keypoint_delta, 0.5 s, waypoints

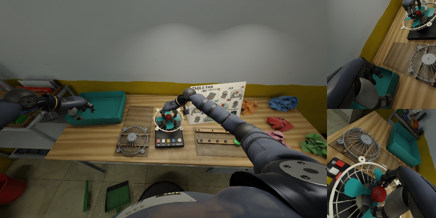R 39 603 433, 3 100 2, -100 2 9, 52, tips 15 13 125, 24 80 125, 6 80 125, -10 40 66, -21 39 59. L -392 447 331, -7 100 5, -58 0 -82, 26, tips 15 -19 124, 15 -76 125, 6 -44 74, -10 -40 66, -21 -39 60. Camera 751, 0 77 64, 100 0 0

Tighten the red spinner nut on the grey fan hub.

R503498500462502571520500431t500499500i500499501m500501501r500500500l501500500 L500500500497500496502500504t500500500i500500500m500500500r500500500l500500500
